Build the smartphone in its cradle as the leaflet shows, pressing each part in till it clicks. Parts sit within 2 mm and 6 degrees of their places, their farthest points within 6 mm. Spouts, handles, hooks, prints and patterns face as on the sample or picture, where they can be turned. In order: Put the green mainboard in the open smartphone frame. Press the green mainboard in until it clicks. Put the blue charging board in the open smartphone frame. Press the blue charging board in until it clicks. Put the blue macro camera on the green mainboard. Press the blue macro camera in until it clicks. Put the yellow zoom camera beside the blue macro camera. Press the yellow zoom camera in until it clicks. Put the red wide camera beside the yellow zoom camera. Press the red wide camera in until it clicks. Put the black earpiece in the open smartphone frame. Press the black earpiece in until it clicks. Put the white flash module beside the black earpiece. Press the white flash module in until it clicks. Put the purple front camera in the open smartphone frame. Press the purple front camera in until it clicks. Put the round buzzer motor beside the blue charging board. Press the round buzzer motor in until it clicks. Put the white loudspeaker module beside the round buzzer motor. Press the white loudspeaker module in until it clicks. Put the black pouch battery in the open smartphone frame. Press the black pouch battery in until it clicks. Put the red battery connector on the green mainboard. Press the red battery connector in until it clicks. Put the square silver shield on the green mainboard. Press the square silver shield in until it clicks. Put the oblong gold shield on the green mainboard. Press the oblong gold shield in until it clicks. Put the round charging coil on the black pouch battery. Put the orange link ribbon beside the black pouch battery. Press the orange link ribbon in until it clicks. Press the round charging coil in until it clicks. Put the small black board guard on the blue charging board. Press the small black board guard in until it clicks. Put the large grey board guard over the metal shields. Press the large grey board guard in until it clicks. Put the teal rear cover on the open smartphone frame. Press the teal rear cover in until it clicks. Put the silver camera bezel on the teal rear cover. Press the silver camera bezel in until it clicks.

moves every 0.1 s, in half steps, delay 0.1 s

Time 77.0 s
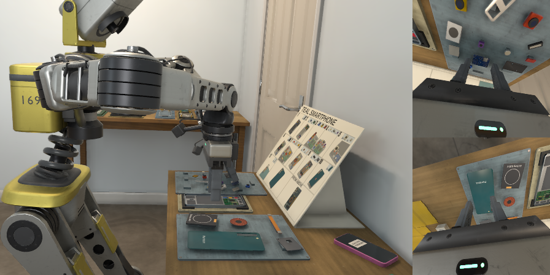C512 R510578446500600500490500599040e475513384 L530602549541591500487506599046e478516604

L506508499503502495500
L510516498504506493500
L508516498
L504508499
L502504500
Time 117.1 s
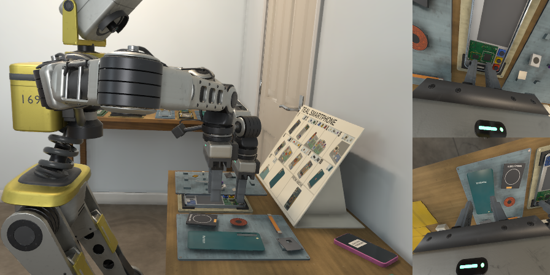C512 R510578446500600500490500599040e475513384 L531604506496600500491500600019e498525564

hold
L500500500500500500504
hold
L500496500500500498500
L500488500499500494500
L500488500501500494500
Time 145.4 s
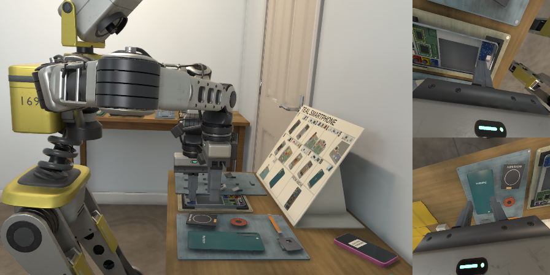C512 R509578446500600500490500599040e475513384 L496604506501600499400501491000e496521573

hold
hold
L499516502500500502500
L500498502500500500500
L500488502500502498500
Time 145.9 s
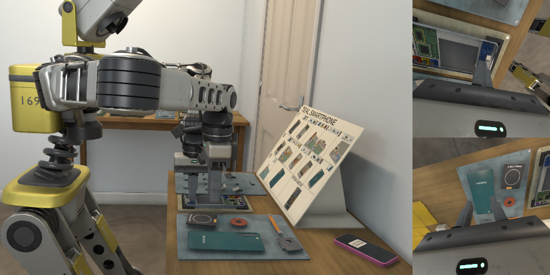C512 R510578446500600500490500599040e475513384 L496604506500600499400500491000e496521573

L503480505500506498530
L509476514503518493500
L518478523504534489500
L522482532505550485500
L528484541508562482500
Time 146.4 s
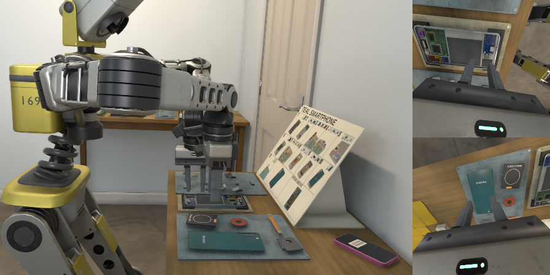C512 R510578446500600500490500599040e475513384 L499599510507600500401507510030e495517576

L531490544512566481500
L531496544514566480500
L531500546516566480500e485474522
L533502546518566481500
L533504544522566480500
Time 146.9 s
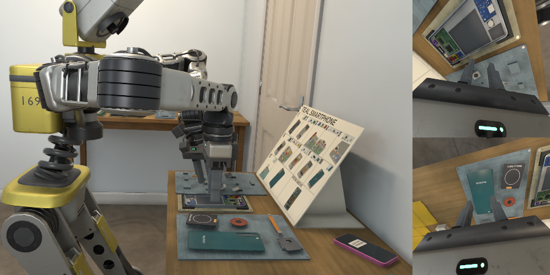C512 R510578446500600500490500599040e475513384 L508597522526596501429519568030e491510584

L532508542525564482500e488498519
L531512536527562482500e490512521
L528516531528560481500e491526525
L521516522525550486500e494530518
L515514513520536489500e495534514
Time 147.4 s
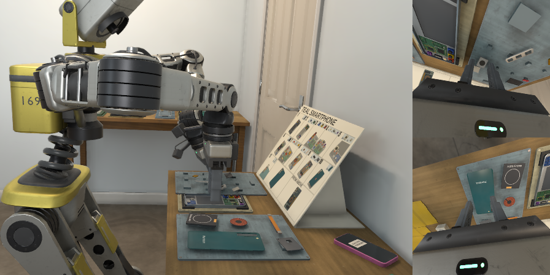C512 R510578446500600500490500599040e475513384 L516600532544590503482506598030e487511590

L510510506513522493500e497524507
L504508501505510497500
hold
hold
hold
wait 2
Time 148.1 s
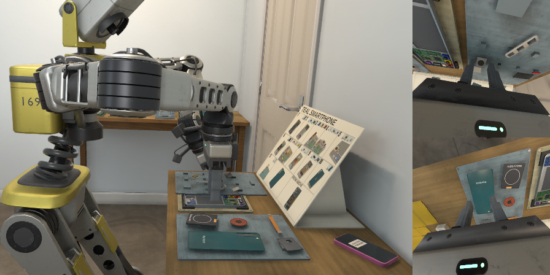C512 R510578446500600500490500599040e475513384 L518602533548587503496499600030e487515592

L502504500
L506510501501500498500
L506510501
L504508499
L502504500
hold
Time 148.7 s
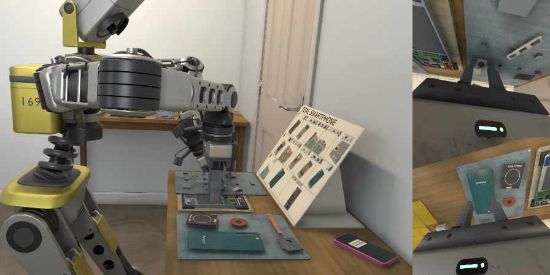C512 R510578446500600500490500599040e475513384 L519604533549587504496498600030e488517591

hold
L500500500500500500497
L500500500500500500496
hold
L500500500500500500497
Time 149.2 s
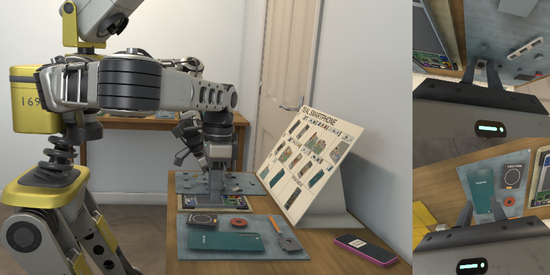C512 R510578446500600500490500599040e475513384 L519604533549587504496498600026e488517591

hold
L500500500500500500497
hold
hold
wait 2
L498490499500500502500
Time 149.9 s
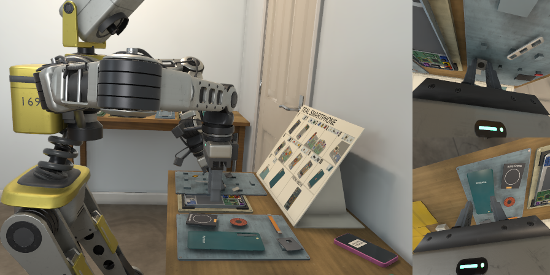C512 R510578446500600500490500599040e475513384 L519604533549587504496498600021e488517591

L492478494499500504500
L476470477498498511500
L458470461499498521500
L441476442497498530500
L431488432495496538500
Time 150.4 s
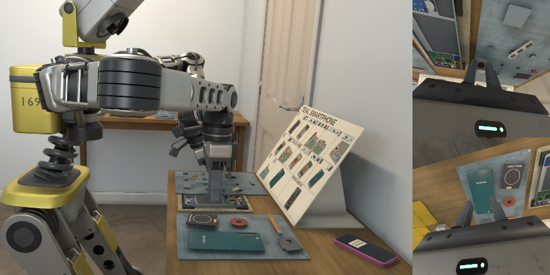C512 R510578446500600500490500599040e475513384 L512598527539592503495498600021e488513589

L431502434495494540500
L439512440495496540500
L453520456496496536500
L471522472496496526500
L484520485497498515500
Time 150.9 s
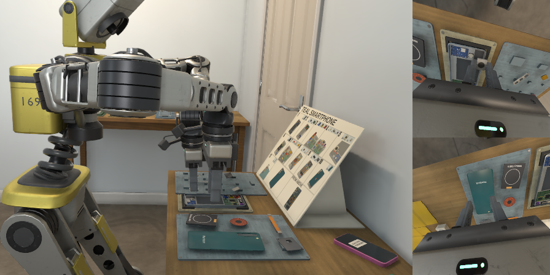C512 R510578446500600500490500599040e475513384 L496601511503600500491500600021e494516577

L492514494499500506500
L498508499
hold
hold
hold
hold
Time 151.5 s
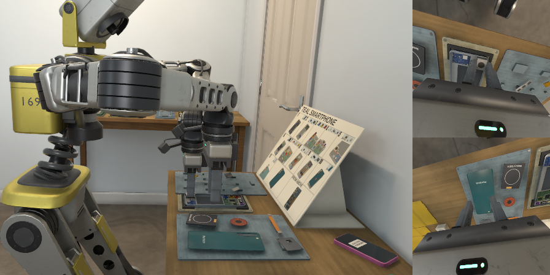C512 R510578446500600500490500599040e475513384 L495603511500600500491500600021e495518576

L502502500
L502504500
L500504500
L500504500
hold
hold
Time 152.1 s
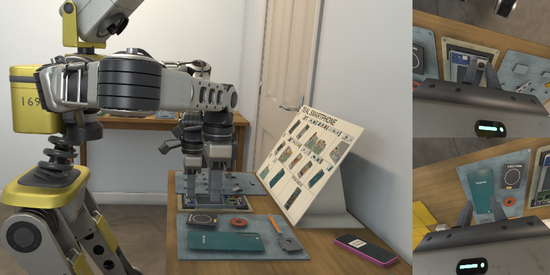C512 R510578446500600500490500599040e475513384 L495604511500600500491500600021e495519576

hold
L500500500498500500504
hold
L500498500
L500494500
L500492500502500500475
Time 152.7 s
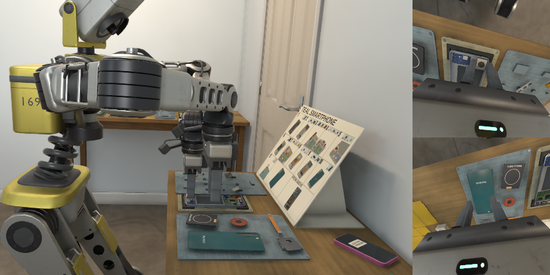C512 R510578446500600500490500599040e475513384 L495603511500600499491501600025e495519577

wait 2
L500500500
hold
L500502500
L500506500
L500510500
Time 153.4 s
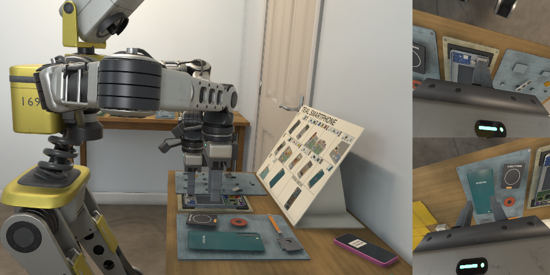C512 R510578446500600500490500599040e475513384 L495603510500600500491500600000e495518576

L500514500e501504498
L500518502e501504498
L500526502
L500532502
L501536504
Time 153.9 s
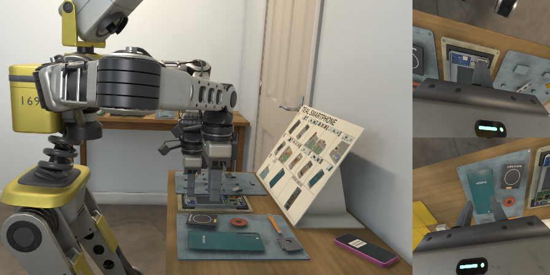C512 R509578446500600500490500599040e475513384 L495604510501600500491500600000e495518576

hold
hold
R501502506500502500500 L500516502
R498504511500506500540 L500498502500500500500
R495508522500520500540 L500482508
R493510530500536500540 L500468518500500498540
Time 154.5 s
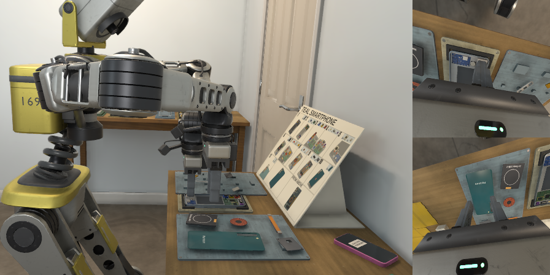C512 R509579447500600500492500600042e476514384 L495604511500600500491500600000e495518576

R491518539500554500510 L502462536
R491524541500568500500 L504462554
R491528541500574500500 L504460571
R491530541502574500500e528508531 L503458583
R491534541502574500500e528508532 L504458589500500502500e437472582
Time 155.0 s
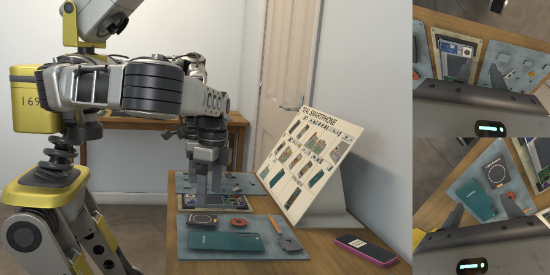C512 R507584457500600499543501590083e483515391 L496594522501600500491500600040e488512589

R492536537500576500500 L503462592e430476578
R491538533500576500500 L505464591
R493540532500574500500 L503466592
R496538526500574500500 L503470585500498500500
R496536519502572500500 L503476575
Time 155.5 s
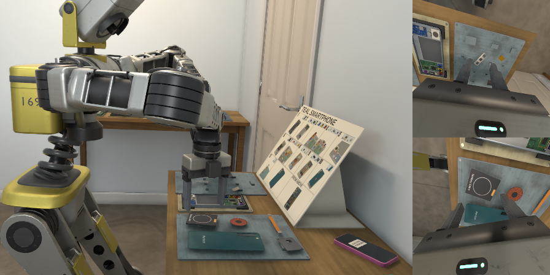C512 R505594468500600500591500541083e491520400 L497583548500600500491500600040e468507611

R497530513502560500500 L503482559
R497522507500546500500 L504486542502500501500
R499514502500528500500 L502492526
R500510500500512500500 L502496516
hold
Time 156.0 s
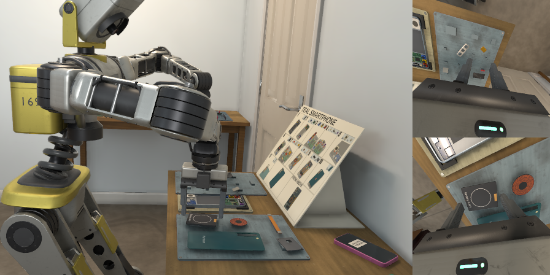C512 R504602471500600500600500491083e492526403 L498578563500600500490500600040e455510619

hold
L500500500
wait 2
R500504500
R500510500502500500500
R498512500
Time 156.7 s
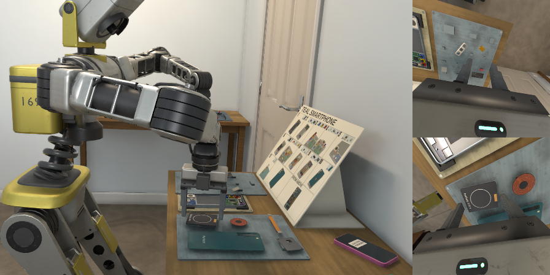C512 R504603471500600500600500491083e492527403 L498578563500600500490500600040e455510619

R500510500
hold
hold
hold
R500500500500500500497
R500500500500500500496
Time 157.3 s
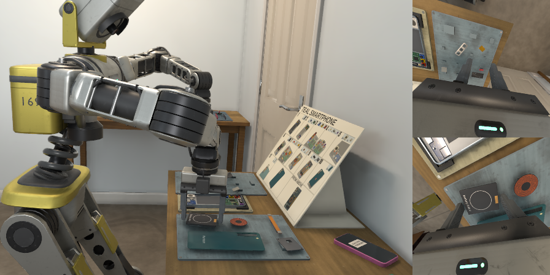C512 R504604471500600501600500491083e492527403 L498578563500600500490500600040e455510619

R500500500500500500497
hold
R500500500500500500497
hold
R500500500500500500497
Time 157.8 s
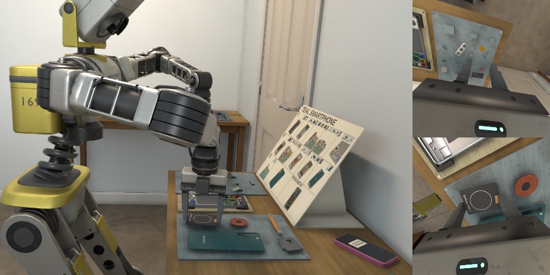C512 R504604471500600501600500491075e492527403 L498578563500600500490500600040e455510619

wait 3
R500492502
R500482508e506482509
R502472524500498498500e513480522 Le500494500
R506470542500494500500
R509474564500490500500
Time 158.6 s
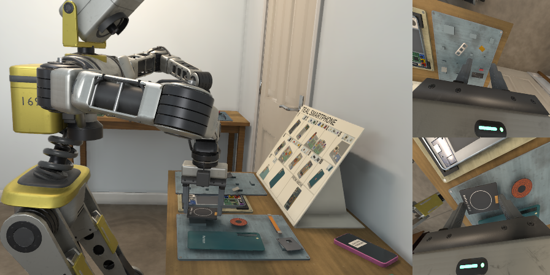C512 R504600475500600501600500492075e494525405 L498578563500600500490500600040e455509619

R512482577500490500500
R511492584500490500500
R511502584500488500500
R510510578500488500500
R509514566500488498500
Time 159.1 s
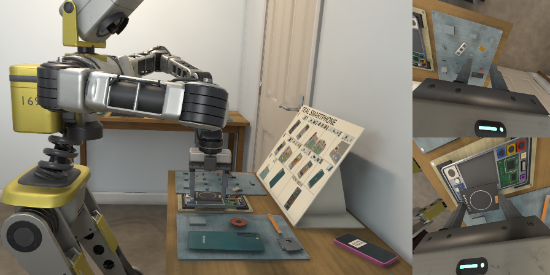C512 R508597496500600500600500503075e501525424 L498578563500600500490500600040e455509619

R507518546500490498500
R505522530500494500500
R504518516500496500500
R501512506
hold
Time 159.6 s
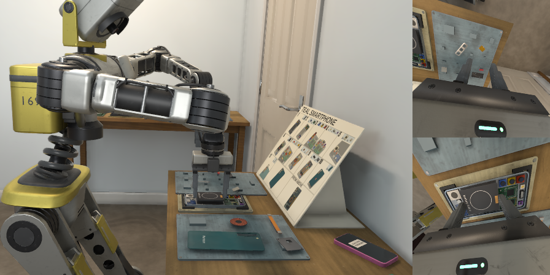C512 R509603505500600499600500509075e503529436 L498578563500600500490500600040e455509619

hold
hold
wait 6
R500502500
R500506502502500501500
R500506502
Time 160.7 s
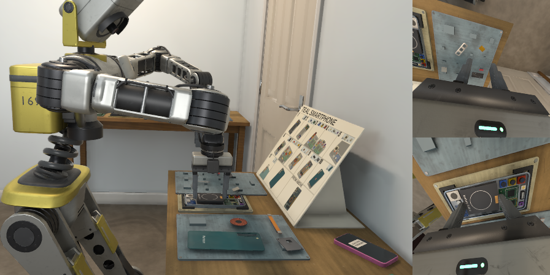C512 R509603505500600500600500509075e503529436 L498578563500600500490500600040e455509619

R502504500
hold
hold
R500502500500500500504
hold
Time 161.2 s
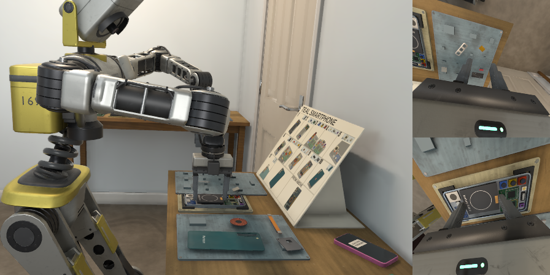C512 R509604505500600501600500509076e503530436 L498578563500600500490500600040e455509619

R500500500
R500496500500500498500
R500490500498500499473
R499492504
R498496509
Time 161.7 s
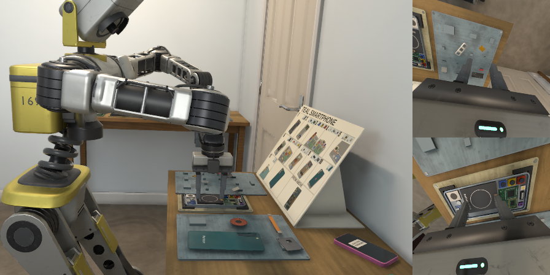C512 R509603506500600500600500509052e503529436 L498578563500600500490500600040e455509619

R499502504
R500504502
R500508500
R500512500
R500518498
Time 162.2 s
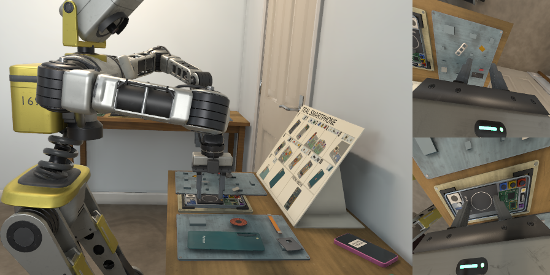C512 R509604506500600500600500509052e503530437 L498578563500600500490500600040e455509619

R500524498
R501532496500500500500
R501538496
R501540496
hold
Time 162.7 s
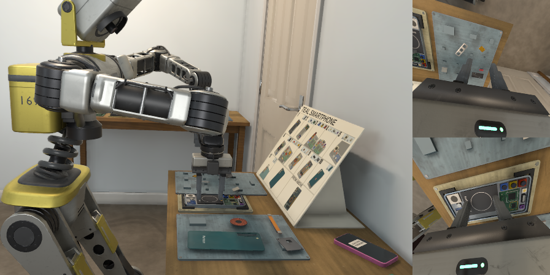C512 R509604506500600500600500509052e503530437 L498578563500600500490500600040e455509619

hold
R500518498 L507502503500498500500
R500498498 L511504504500494500476
R500484492500498500500 L518508508500480500500
R500470482502494500488 L525510509500464500500
R500464465502482500500 L531518511500448500500
